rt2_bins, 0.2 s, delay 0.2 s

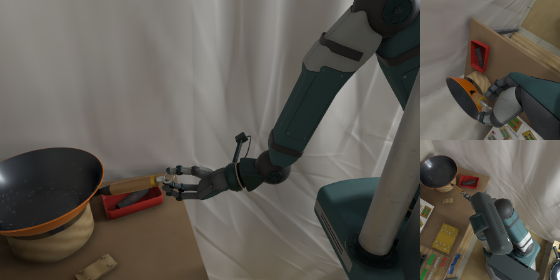R 167 541 1002, 5 97 23, 21 22 -95, 36, tips 15 21 124, 24 72 125, 7 72 125. Base. Camera -425 505 1468, 85 -8 -52, -9 -100 1

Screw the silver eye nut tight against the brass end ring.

0 129 128 129 106 51 160 159 128 128 128 128 128 128 128 128 128 128 128 128
